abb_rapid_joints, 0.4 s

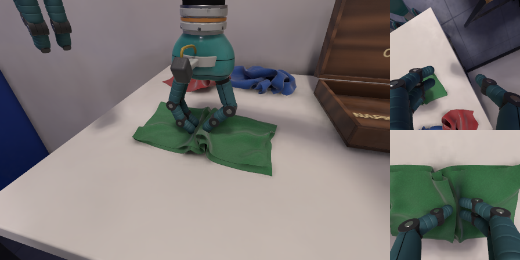R joints 111 14 -109 69 116 -60 -18, 465 80 15, 1 0 -100, 7 100 0, 9, tips 0 -12 141, 12 14 144, -12 14 144. L joints 113 82 -101 112 -72 77 108, 415 288 160, -1 1 -100, 51 86 0, 68, tips 0 43 146, 12 -42 147, -12 -42 147. Torso joints 482. Base. Head 14 34. Camera 194 22 195, 80 20 -57, 25 -97 0
T_ROB_R: MoveAbsJ [111.3,13.8,-109.3,69.3,116.1,-60.4,-17.8], vmax, fine, tool0;
T_ROB_R: g_MoveTo 9.2;
T_ROB_R: Set_thumb [0.0,-12.1,141.0];
T_ROB_R: Set_index [11.5,14.1,143.7];
T_ROB_R: Set_middle [-11.5,14.3,143.8];
T_ROB_L: MoveAbsJ [112.5,82.0,-101.2,112.4,-72.3,77.1,107.5], vmax, fine, tool0;
T_ROB_L: g_MoveTo 68.0;
T_ROB_L: Set_thumb [0.0,43.3,145.7];
T_ROB_L: Set_index [11.5,-42.2,146.5];
T_ROB_L: Set_middle [-11.5,-41.6,146.7];
Set_torso [481.6];
Set_base [0.0,0.0,0.0];
Set_head [14.2,34.4];

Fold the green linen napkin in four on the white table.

T_ROB_R: g_MoveTo 15.2;
T_ROB_R: Set_thumb [0.0,-15.8,144.4];
T_ROB_R: Set_index [11.5,15.8,145.6];
T_ROB_R: Set_middle [-11.5,14.9,145.9];
T_ROB_L: g_MoveTo 68.2;
T_ROB_L: Set_thumb [0.0,43.4,145.6];
T_ROB_L: Set_index [11.5,-42.3,146.4];
T_ROB_L: Set_middle [-11.5,-41.8,146.7];
Set_base [0.0,-0.2,0.0];
Set_head [14.2,34.3];
